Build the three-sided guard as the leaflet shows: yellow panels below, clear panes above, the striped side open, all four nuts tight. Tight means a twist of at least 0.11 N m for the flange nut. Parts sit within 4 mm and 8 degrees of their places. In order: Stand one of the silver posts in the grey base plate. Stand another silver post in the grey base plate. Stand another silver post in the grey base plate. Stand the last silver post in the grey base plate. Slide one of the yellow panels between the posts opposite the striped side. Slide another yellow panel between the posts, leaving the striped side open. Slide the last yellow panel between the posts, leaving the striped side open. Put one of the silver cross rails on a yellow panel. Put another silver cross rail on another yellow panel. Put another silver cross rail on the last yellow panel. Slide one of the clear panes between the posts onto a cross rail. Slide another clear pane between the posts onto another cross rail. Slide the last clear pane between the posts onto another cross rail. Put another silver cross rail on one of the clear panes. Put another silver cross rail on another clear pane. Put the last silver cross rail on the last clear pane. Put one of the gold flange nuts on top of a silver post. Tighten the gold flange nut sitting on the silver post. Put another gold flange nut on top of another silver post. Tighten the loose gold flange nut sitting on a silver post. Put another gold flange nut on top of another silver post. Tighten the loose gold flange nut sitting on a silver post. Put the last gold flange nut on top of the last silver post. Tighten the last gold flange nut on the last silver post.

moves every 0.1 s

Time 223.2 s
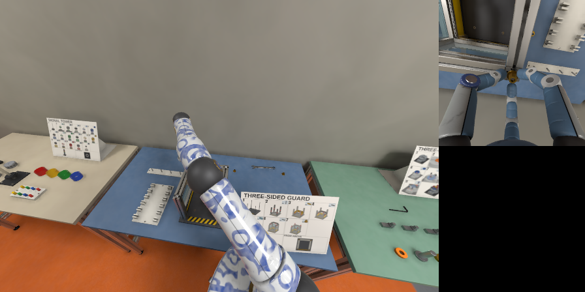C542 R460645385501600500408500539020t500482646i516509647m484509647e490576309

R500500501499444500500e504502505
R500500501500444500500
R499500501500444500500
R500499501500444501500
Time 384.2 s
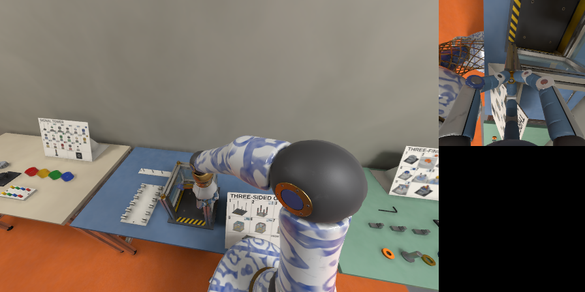C542 R486646328500600501554499584006t500489645i509506647m490506646e527534278

R501500499499530499500i469481471m531484476
R501500499499525499500
R501500499500520500500
R501500499500516500500
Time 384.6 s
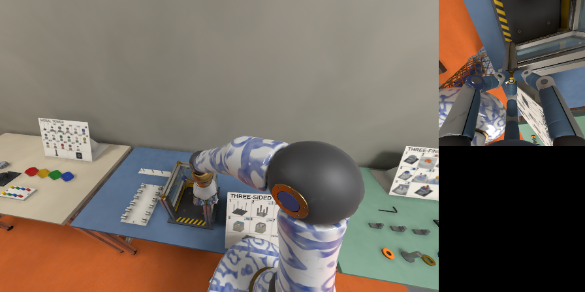C542 R486646328501600500582499557007t500488645i510506647m490506646e526534277

R501500499499512500500t500521487i471482474m528485479
R500500499499510500500t500517490i474485480m522488485
R500500499499510500500t500520488i471484476m525485482
R500500500499509500500t500522485i468483472m527483478
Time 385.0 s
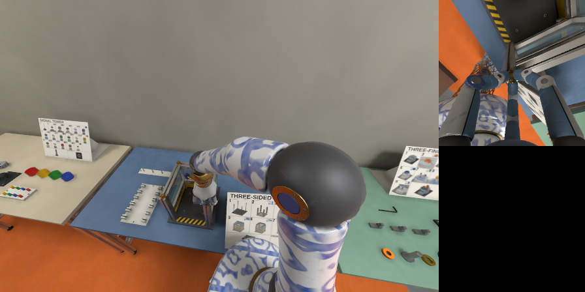C542 R486646328501600501591499542007t500488646i511504647m491507646e526534277

R500501500499509500500t500524485i466483470m528482477
R500500500499510500500m527482477
R500500500499510500500t500523485i466484471
R500500500499509500500
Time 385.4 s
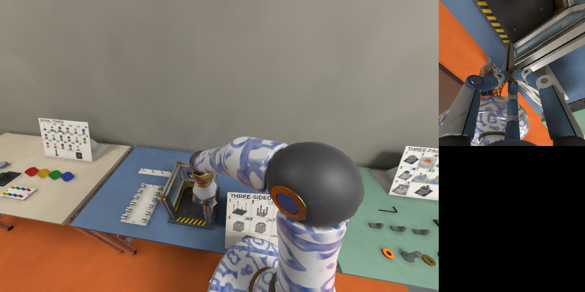C542 R486646328501600500596499529007t500488646i511504647m492507646e526534277

R500500500500509500500
R500500500499510500500i466485471m526481478
R500500500499510500500
R500500500499510500500
